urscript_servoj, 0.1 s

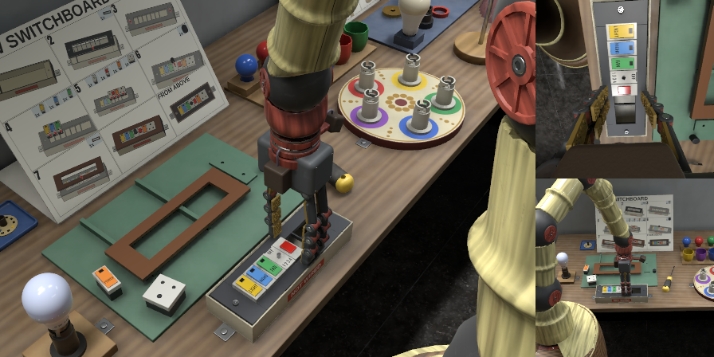R joints 29 12 44 101 0 23 -123, 430 -217 845, -1 0 -100, 100 9 -1, 57. Torso joints 248. Camera 27 243 1533, 51 -52 -68, -72 -69 -1
servoj([0.4974, 0.2027, 0.7748, 1.7652, -0.0035, 0.4018, -2.1527])
rq_move(144)
set_torso([0.248])

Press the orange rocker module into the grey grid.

servoj([0.4654, 0.1678, 0.7543, 1.7817, -0.0059, 0.4372, -2.1142])
